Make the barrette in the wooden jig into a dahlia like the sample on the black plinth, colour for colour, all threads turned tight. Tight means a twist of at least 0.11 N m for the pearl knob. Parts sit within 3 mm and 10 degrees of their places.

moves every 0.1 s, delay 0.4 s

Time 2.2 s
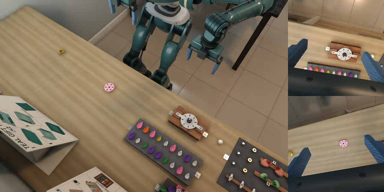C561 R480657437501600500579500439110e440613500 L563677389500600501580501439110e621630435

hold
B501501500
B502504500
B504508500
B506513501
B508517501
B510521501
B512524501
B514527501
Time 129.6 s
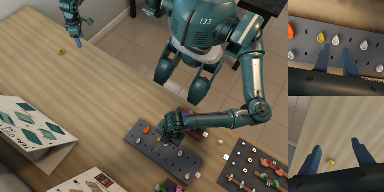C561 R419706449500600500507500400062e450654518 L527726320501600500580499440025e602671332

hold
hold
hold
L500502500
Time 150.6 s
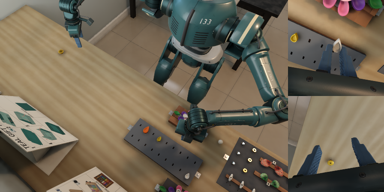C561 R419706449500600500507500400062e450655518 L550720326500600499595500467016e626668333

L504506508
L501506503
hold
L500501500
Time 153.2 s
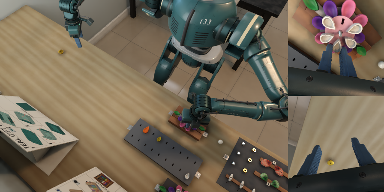C561 R419705449500600500507500400062e450655518 L556728340500600500599500489023e632671335

L500496499
L500492499
L499486497
L499481494500501500500
L498479485500504499500
L496482476500507499503
L494489465500510500500
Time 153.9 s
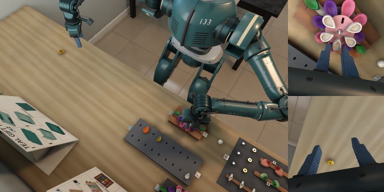C561 R419705449500600500507500400062e450655518 L556725340500600500599500489022e632670335

L493496457500512500500
L492499451500513500500
L492500449500513500500e483495495
L492500449500514500500
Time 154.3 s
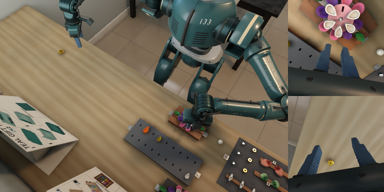C561 R419705449500600500507500400062e450655518 L555718334500600499599500484025e631668334

L492500449499514500500
L492502449499514500500
L492504451499513500500
L493510459499511500500
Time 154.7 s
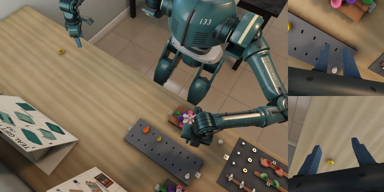C561 R419705449500600500507500400062e450655518 L552717315500600501594500467025e625666333

L494516468499509500500
L497520479499506500500
L498522489
L499522496
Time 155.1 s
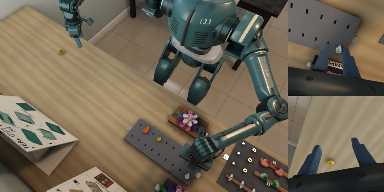C561 R419706449500600500507500400062e450655518 L549718294501600501586500449025e615665331

L500519499
L500514500
L500508500
hold
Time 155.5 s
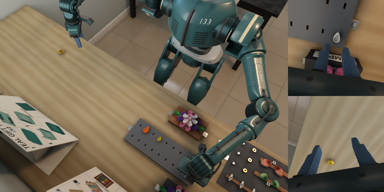C561 R419706449500600500507500400062e450655518 L547725285501600501581500441025e607668331

L500501500
hold
hold
L500501500
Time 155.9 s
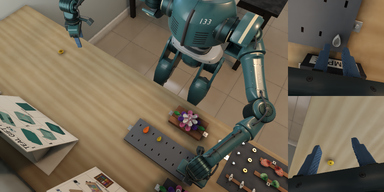C561 R419705449500600500507500400062e450655518 L547731285501600500581500441025e606670331

L500503500
L500506501
L500508501
L500509501
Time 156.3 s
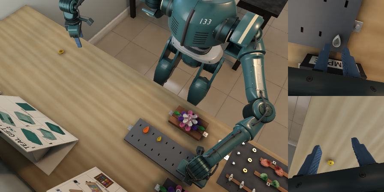C561 R419705449500600500507500400062e450655518 L547731285501600500581500441025e606671331

L500509500
L500507500
L500504500
L500502500
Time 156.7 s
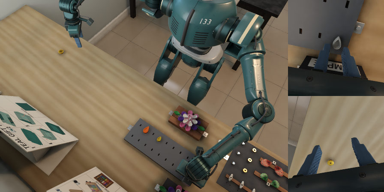C561 R419705449500600500507500400062e450655518 L547734285501600500581500441025e606672332

hold
L500500500500500500487
hold
hold
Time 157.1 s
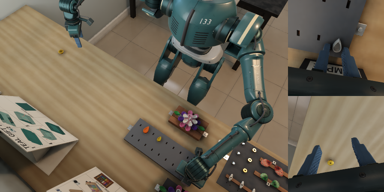C561 R419705449500600500507500400062e450655518 L547737285501600500581500441025e606673332

hold
hold
hold
L500497500
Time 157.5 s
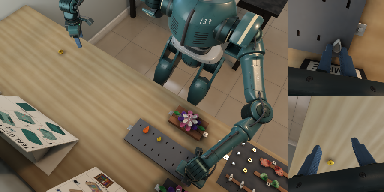C561 R419705449500600500507500400062e450655518 L547737285501600500581500441016e606673332

L500493500e502494499
L500485500e503490498
L500478500
L500473500
L500471500500501500500
L500473502500502500500
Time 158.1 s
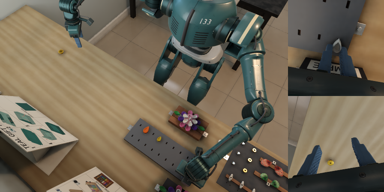C561 R419705449500600500507500400062e450655518 L547735285501600500581500441016e606672332

L501476505500505500500
L502484513500513500500
L503492522500522500500
L504498533500533500500
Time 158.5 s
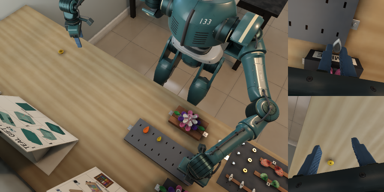C561 R419706449500600500507500400062e450655518 L547722285500600500580500440016e608666331

L506499541501543500500e525498502
L507500548501550500500e527496503
L507500552501553500500
L507501554500555500500
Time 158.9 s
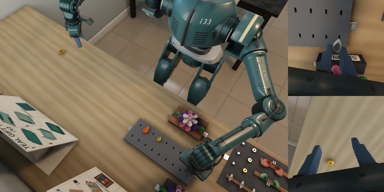C561 R419706449500600500507500400062e450655518 L548718292500600499565499424016e612665331

L508500554500555499500
L508501554500555499500
L508501553501555499500
L508501553501555500500e508499503
